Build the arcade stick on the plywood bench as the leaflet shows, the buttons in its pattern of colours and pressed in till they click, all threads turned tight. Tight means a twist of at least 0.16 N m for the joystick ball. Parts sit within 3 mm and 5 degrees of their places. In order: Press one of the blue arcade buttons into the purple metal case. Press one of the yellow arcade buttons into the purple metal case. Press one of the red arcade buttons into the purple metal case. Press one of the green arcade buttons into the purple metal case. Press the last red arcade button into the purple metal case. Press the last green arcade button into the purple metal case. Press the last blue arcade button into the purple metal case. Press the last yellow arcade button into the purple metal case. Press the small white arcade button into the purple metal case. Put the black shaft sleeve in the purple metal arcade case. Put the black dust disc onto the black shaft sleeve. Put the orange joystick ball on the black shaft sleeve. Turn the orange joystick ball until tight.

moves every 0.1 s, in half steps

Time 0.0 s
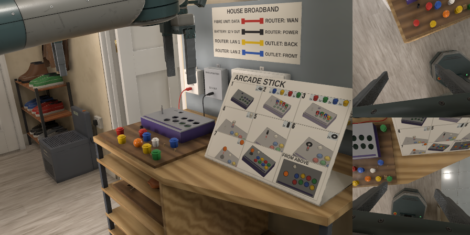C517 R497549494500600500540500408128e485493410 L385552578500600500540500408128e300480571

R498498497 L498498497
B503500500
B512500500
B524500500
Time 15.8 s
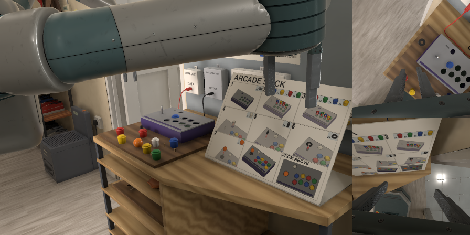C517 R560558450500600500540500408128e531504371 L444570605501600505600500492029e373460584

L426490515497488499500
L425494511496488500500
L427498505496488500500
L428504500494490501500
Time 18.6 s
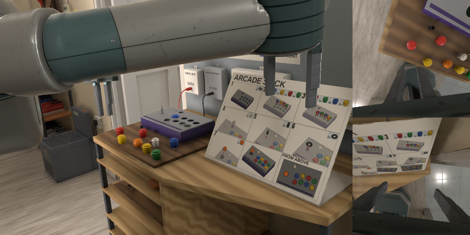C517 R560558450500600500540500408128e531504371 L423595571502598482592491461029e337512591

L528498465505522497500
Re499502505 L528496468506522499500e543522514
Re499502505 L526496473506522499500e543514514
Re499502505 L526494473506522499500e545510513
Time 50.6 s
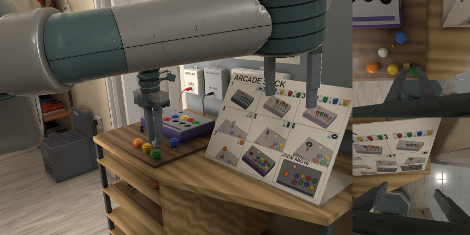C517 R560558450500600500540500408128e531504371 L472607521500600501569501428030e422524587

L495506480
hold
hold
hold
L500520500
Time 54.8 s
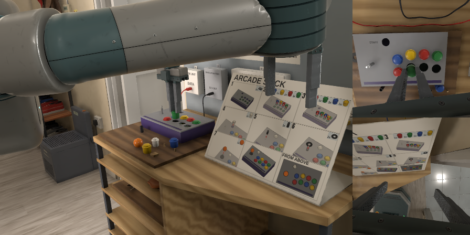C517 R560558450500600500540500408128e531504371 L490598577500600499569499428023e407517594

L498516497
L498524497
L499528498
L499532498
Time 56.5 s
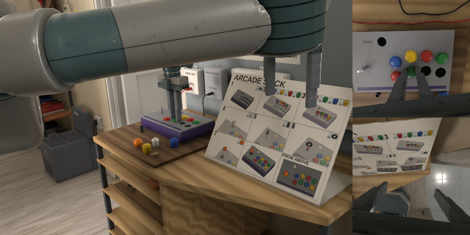C517 R560558450500600500540500408128e531504371 L490607577500600500569500428023e408520593

L501492497502500499510
L501492497502500499507
hold
hold
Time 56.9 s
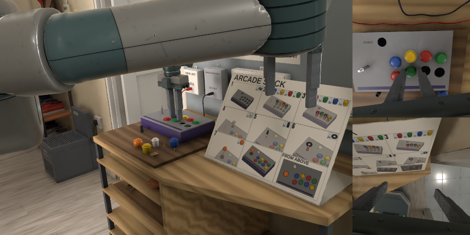C517 R560558450500600500540500408128e531504371 L490606577500600500569500428030e408520593

L497490490
L496474477
L493464448
L490466411
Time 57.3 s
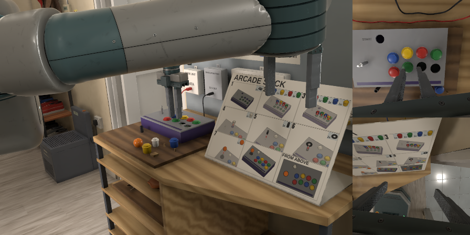C517 R560558450500600500540500408128e531504371 L489602572500600500569500428030e408519593

L489480377
L487494362e548498484
L487508366
L488522382
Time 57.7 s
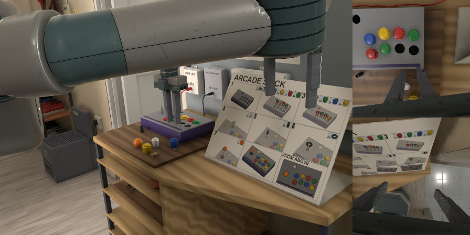C517 R560558450500600500540500408128e531504371 L488602551501600501569500428030e413518591

L488532412
L491538445
L495532471
hold
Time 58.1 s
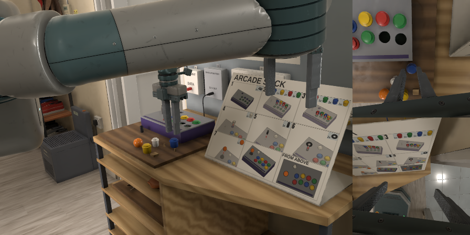C517 R560558450500600500540500408128e531504371 L487607542500600501569500428030e418521589

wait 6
L498498501
hold
hold
hold
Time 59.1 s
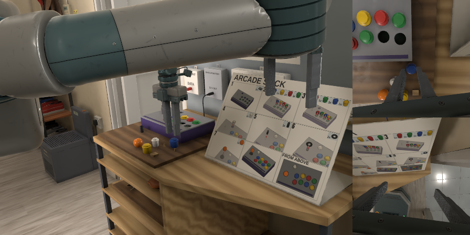C517 R560558450500600500540500408128e531504371 L487608542500600500569500428030e418522589

L499520498
L499538498
L499540498
L499524498
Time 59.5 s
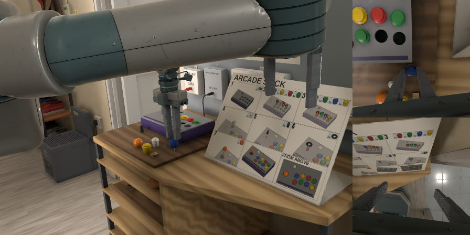C517 R560558450500600500540500408128e531504371 L487613542500600500569500428030e419525589

hold
hold
hold
L497502499498500501470
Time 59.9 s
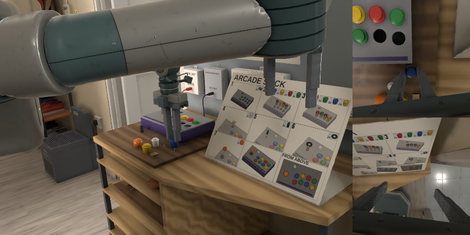C517 R560558450500600500540500408128e531504371 L487614542500600500569500428030e419525589

hold
hold
hold
L499498498
L499478498
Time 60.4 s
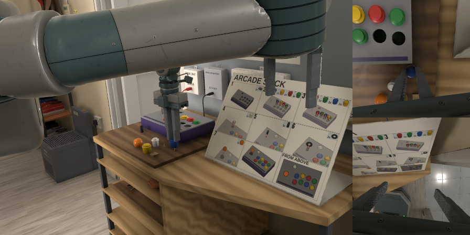C517 R560558450500600500540500408128e531504371 L487614542500600500569500428023e419525589

L499452498
L500418500e498458504
L500402507e496450505
L509410536e491452508
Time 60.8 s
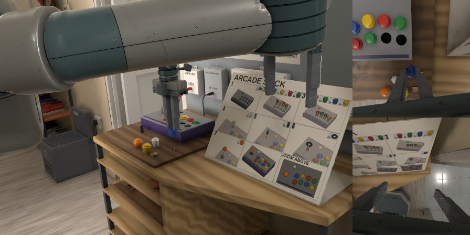C517 R560558450500600500540500408128e531504371 L487601542500600500569500428023e418520589

Re501504506 L519436570e487466510
L530464596
L534482607
L530502600
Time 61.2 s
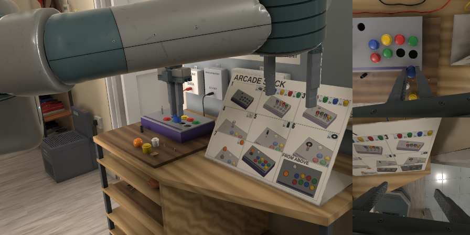C517 R560558450500600500540500408128e531504371 L492595558499600499569500428023e415515591

L527510586
L520514562
L512514541
L506510522
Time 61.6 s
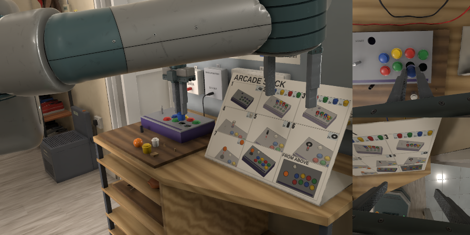C517 R560558450500600500540500408128e531504371 L496598568500600499569500428023e414517591

hold
L498500501502500499500
hold
L499498498
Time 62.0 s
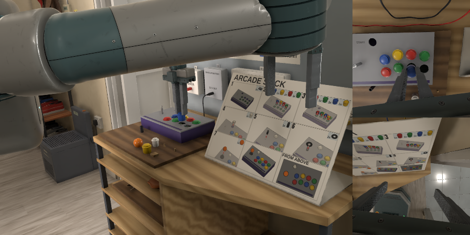C517 R560558450500600500540500408128e531504371 L496598569500600500569500428023e414517591

hold
L499502498
L499512498
L499520498
L499526498
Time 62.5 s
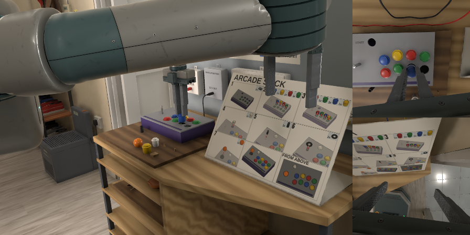C517 R560558450500600500540500408128e531504371 L496600569500600500569500428023e414518591

L499530498
L499534498
L499536498
L499538498e509516495
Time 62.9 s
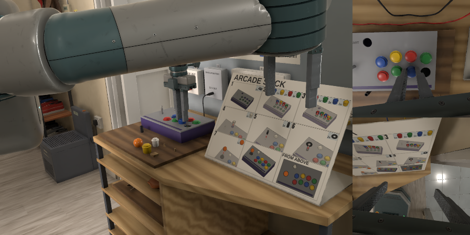C517 R560558450500600500540500408128e531504371 L496606569500600500569500428023e415521591

L499530498e509514495
L499524498e507510496
L499516498e505508497
L499500498e502500499
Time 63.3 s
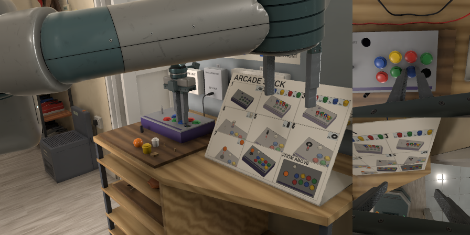C517 R560558450500600500540500408128e531504371 L496607569500600500569500428023e415521590

L499492498e500498500
Le502498499
hold
L499492498
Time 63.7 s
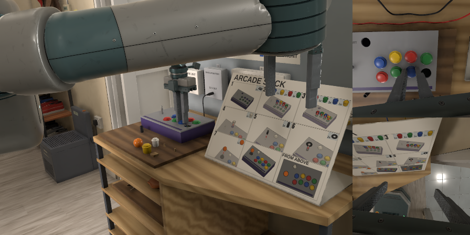C517 R560558450500600499540500408128e531504371 L496607569500600500569500428023e415521590

hold
hold
L499492498500500500510
L499492498500500500507
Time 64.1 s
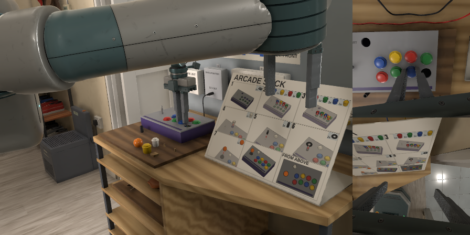C517 R560558450500600500540500408128e531503371 L496606569500600500569500428033e415520590

hold
hold
L496496498
L490480490
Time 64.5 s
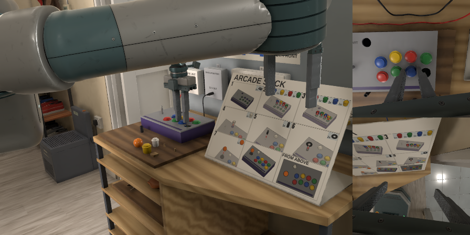C517 R560558450500600500540500408128e531503371 L496606569500600500569500428030e415520590

L480464477
L455466450
L430482423
L411498406e468496512
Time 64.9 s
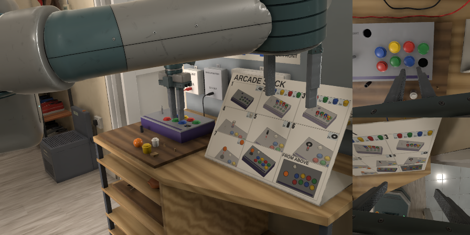C517 R560558450500600500540500408128e531503371 L490601562500600500569500428030e411519592

L404508398500500500500
L403514397
L405516396
L413520405
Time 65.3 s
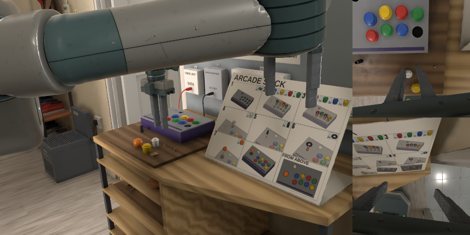C517 R560558450500600500540500408128e531504371 L474603546501600501569500428030e406519594

L425520418
L443520441
L460520459
L477514476
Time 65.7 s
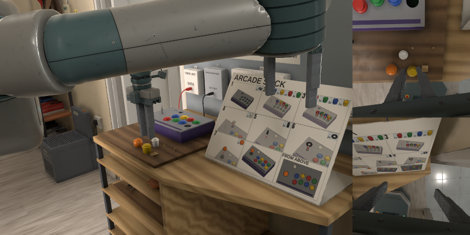C517 R560558450500600500540500408128e531504371 L464607535500600501569500428030e405523594

hold
hold
L498498497
hold
hold
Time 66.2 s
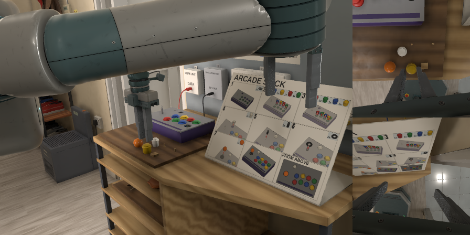C517 R560558450500600500540500408128e531504371 L463608533500600500569500428030e406524593

L499518498
L499536498
L499538498e509516495
L499526498
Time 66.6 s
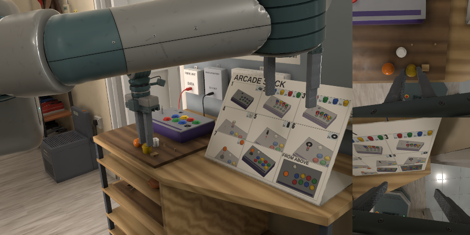C517 R560558450500600500540500408128e531504371 L463613533500600500569500428030e406526593

hold
hold
hold
L499502498500500500470
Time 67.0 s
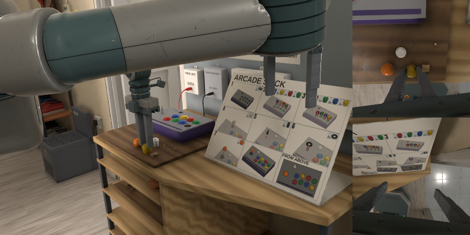C517 R560558450500600500540500408128e531504371 L463614533500600500569500428030e406526593

hold
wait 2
L499498498
L500478500
L505452504
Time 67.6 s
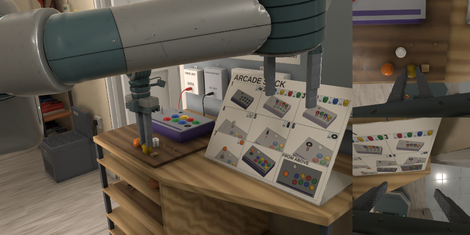C517 R560558450500600500540500408128e531504371 L463612533500600500569500428023e406526593

L523428517
L545418530
L565424545
L581438557e528464493
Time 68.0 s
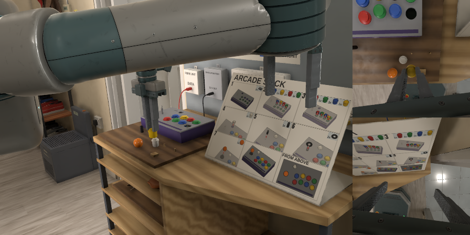C517 R560558450500600500540500408128e531504371 L471600539500600500569500428023e407519593

L592454563e536470491
L596466567
L597478568
L597486569
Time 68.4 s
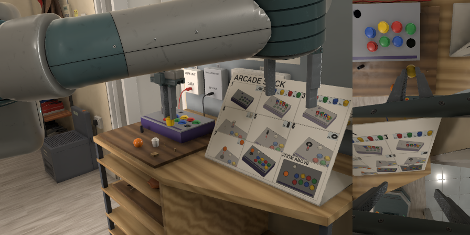C517 R560558450500600500540500408128e531505371 L487595550499600499569500428023e413516592

L587498563
L574510552
L553518536e537508483
L533522525
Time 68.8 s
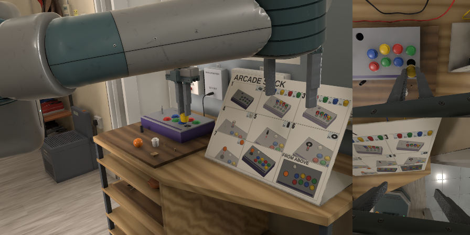C517 R560558450500600500540500408128e531505371 L499596559499600499569500428023e420516589

L516516512
hold
hold
hold
hold
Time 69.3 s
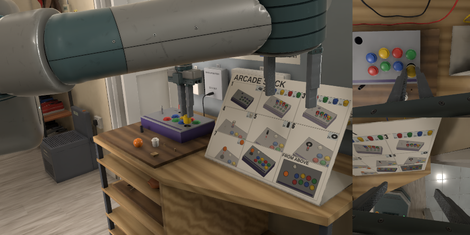C517 R560558450500600500540500408128e531504371 L501598560500600500569500428023e421517588

L499508498
L499516498
L499524498
L499528498
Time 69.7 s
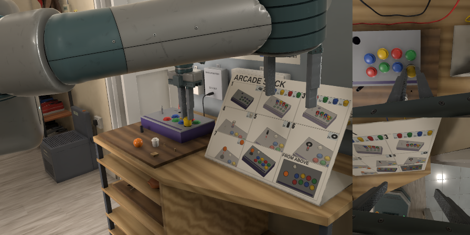C517 R560558450500600500540500408128e531504371 L501601560500600500569500428023e421518588

L499532498
L497536499
L499538498
L499536498
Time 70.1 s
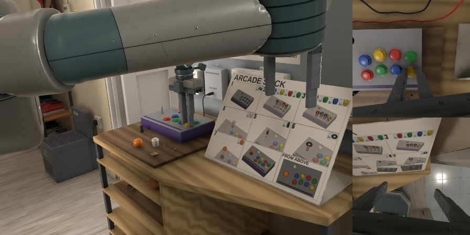C517 R560558450500600500540500408128e531504371 L501607560500600500569500428023e422521588

L499524498
L499522498
L499508498
L499494498
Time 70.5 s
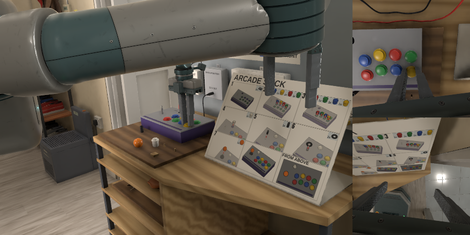C517 R560558450500600500540500408128e531504371 L501607560500600500569500428023e422522587

L499492498
hold
hold
hold
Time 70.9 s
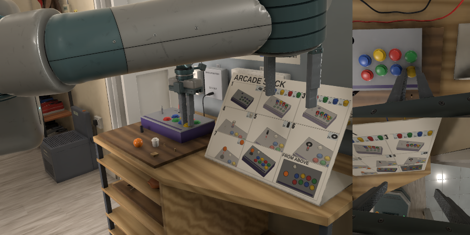C517 R560558450500600500540500408128e531504371 L501607560499600500569500428023e422522588

hold
hold
L499492498499500498510
L499492498499500498507
hold
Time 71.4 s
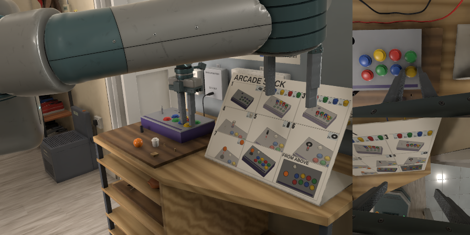C517 R560558450500600500540500408128e531504371 L501606560500600500569500428030e421521588

hold
L494488497
L484470493e495484503
L461464481502500499494e483476510
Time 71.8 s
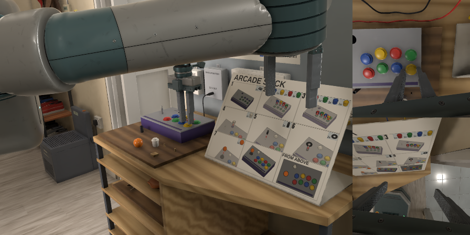C517 R560558450500600500540500408128e531504371 L500603559500600499569499428024e421521588

L428476468
L399496457
L384510451
L386518450
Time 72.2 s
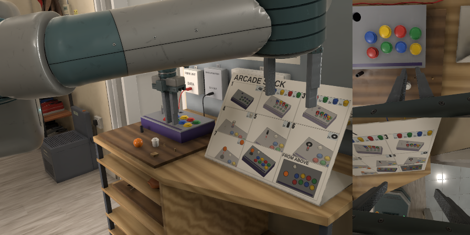C517 R560558450500600500540500408128e531504371 L484603553501600501569500428024e411519592

L398524455
L419526464
L443524473e475510505
L465518483e489504502
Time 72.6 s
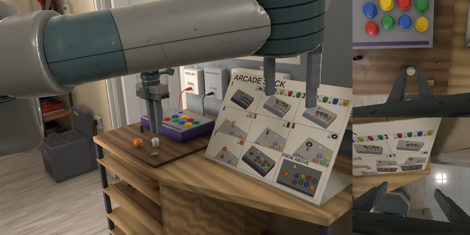C517 R560558450500600500540500408128e531504371 L471607547501600500569500428024e403521594

L481510490
hold
hold
hold
L499518498
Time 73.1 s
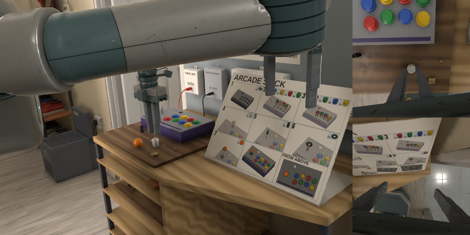C517 R560558450500600500540500408128e531504371 L470608546501600500569500428024e402521595

L499536498
L499538498
L499526498
L501510497500500500500
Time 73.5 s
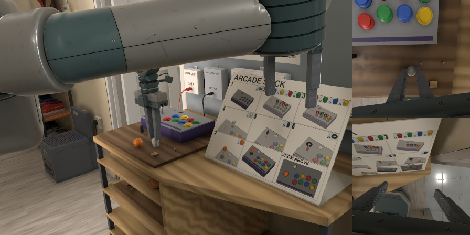C517 R560558450500600500540500408128e531504371 L470613546500600500569500428024e402524594

hold
hold
L499502498500500500476
hold
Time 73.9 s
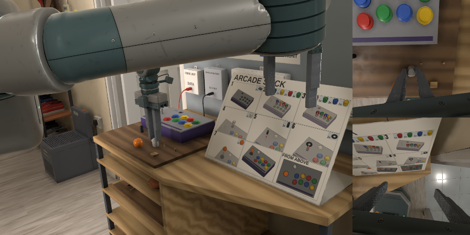C517 R560558450500600500540500408128e531504371 L470614546500600500569500428023e403524594

hold
hold
L497498499
L498476501
L501448506
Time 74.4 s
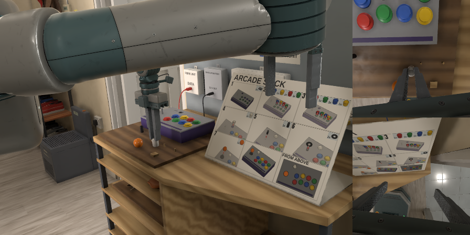C517 R560558450500600500540500408128e531504371 L470613546500600500569500428017e403524594

L512422528
L524412553
L536422583
L545438601e495464503
